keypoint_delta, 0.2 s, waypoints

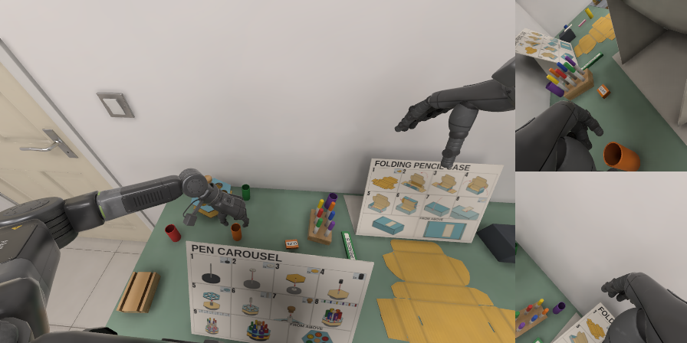R 335 231 305, 0 100 0, -17 0 98, 96, tips 15 -12 123, 21 106 124, 4 106 125, -13 107 122, -28 104 102. L -77 589 315, 0 100 0, -100 0 8, 31, tips 15 -15 124, 15 -79 125, 6 -44 74, -10 -40 66, -21 -39 59. Base. Head 5 46. Camera 690, 0 72 69, 100 0 0

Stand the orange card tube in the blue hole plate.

R500500499499500501499498501t500500500r500500500 L499526500505500501496500502t500499500i500500500m500500500r500499500l500500500 B500500500 E500500
